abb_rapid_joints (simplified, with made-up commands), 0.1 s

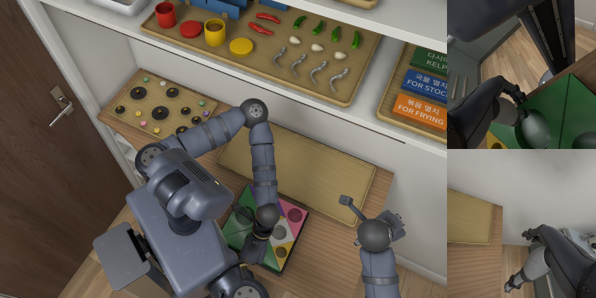R joints 84 65 -62 124 -110 90 -126, 492 -260 1077, 0 0 -100, 100 0 0, 96, tips 15 -12 123, 21 106 124, 4 106 125, -13 107 122, -28 104 102. L joints 95 -1 -115 118 107 -41 -48, 198 -77 855, 9 5 -99, 88 47 11, 7, tips 15 -34 125, 23 -56 125, 7 -56 125, -11 -43 56, -22 -42 50. Torso joints 667. Base. Camera 1 -294 2043, 26 44 -86, 84 -55 -3
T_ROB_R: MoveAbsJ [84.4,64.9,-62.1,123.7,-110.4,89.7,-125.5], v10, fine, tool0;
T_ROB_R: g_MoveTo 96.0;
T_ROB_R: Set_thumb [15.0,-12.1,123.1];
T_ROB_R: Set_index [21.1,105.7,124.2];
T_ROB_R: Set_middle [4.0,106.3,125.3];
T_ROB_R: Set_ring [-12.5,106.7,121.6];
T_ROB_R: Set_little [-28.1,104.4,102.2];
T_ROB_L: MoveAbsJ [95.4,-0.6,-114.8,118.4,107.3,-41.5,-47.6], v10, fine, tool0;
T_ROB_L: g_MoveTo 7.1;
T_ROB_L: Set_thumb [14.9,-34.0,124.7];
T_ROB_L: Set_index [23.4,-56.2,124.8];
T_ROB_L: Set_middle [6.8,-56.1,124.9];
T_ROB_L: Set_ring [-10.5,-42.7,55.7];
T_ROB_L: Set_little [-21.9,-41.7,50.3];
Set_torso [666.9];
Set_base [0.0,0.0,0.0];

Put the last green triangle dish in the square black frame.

T_ROB_R: Set_thumb [14.9,-12.0,123.1];
T_ROB_L: MoveAbsJ [95.5,-0.6,-114.7,118.5,107.2,-41.5,-47.5], v10, fine, tool0;
T_ROB_L: g_MoveTo 0.0;
T_ROB_L: Set_thumb [16.0,-50.1,119.2];
T_ROB_L: Set_index [22.5,-50.7,122.9];
T_ROB_L: Set_middle [5.8,-48.7,121.6];
T_ROB_L: Set_ring [-10.7,-42.8,55.4];
T_ROB_L: Set_little [-21.5,-41.8,50.3];
Set_base [-0.2,0.0,0.0];
